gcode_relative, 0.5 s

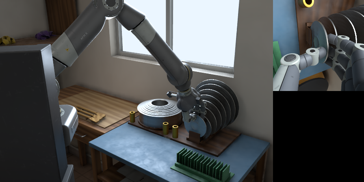R 317 -604 150, 34 -30 -89, 67 -59 45, 0, tips 0 5 166, 30 26 176, 0 26 176, -30 25 177. Base. Camera -867 -350 721, 94 1 -34, -1 -100 -4

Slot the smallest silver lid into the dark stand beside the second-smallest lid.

G91 G1 X1.0 Y-0.5 Z-21.7 A0.5 B0.6 C0.0 S0.0
